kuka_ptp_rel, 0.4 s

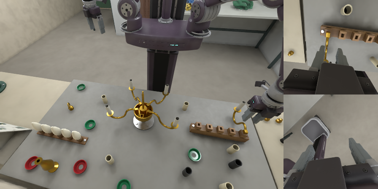R joints 88 -15 30 129 0 36 -61, 68 -405 326, 0 1 -100, -46 -89 -1, 94. L joints 35 47 24 76 2 33 -39, 439 446 147, 2 -1 -100, -6 -100 1, 33. Torso joints 824. Base. Camera 825 47 670, -63 -15 -76, -21 98 -3

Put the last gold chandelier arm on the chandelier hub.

R: PTP_REL {A1 0.00, A2 -0.05, A3 0.00, A4 0.04, A5 0.00, A6 0.00, A7 0.00}
L: PTP_REL {A1 0.81, A2 1.88, A3 -0.37, A4 -1.81, A5 0.35, A6 0.02, A7 0.71}
